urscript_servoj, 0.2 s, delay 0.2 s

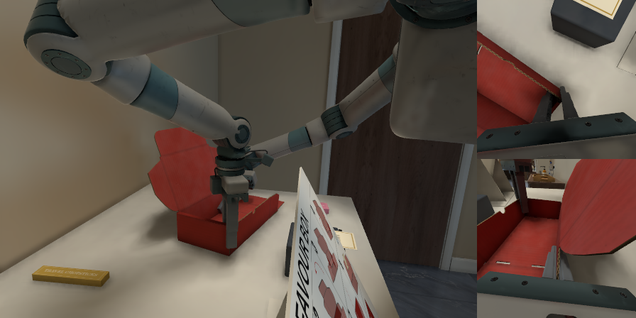R joints 48 34 -72 58 133 -66 79, 611 -128 19, -12 88 -47, 99 11 -6, 3. L joints 83 18 -121 115 67 -63 -25, 440 47 41, 0 -1 -100, -78 63 -1, 20. Torso joints 815. Base. Camera 55 575 393, 55 -80 -23, -82 -57 2
servoj([0.8379, 0.5908, -1.2588, 1.0157, 2.3156, -1.1432, 1.3751]) # right
rq_move(250) # right
servoj([1.4411, 0.3118, -2.1106, 2.0037, 1.1745, -1.1059, -0.4321]) # left
rq_move(215) # left
set_torso([0.815])
set_base([0.000, 0.000, 0.0000])

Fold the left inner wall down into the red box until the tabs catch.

servoj([0.8229, 0.5848, -1.2546, 0.9998, 2.3166, -1.1379, 1.3583]) # right
rq_move(196) # right
servoj([1.4432, 0.3097, -2.1075, 1.9969, 1.1877, -1.1086, -0.4330]) # left
rq_move(227) # left
set_torso([0.814])
set_base([0.000, 0.000, -0.0003])
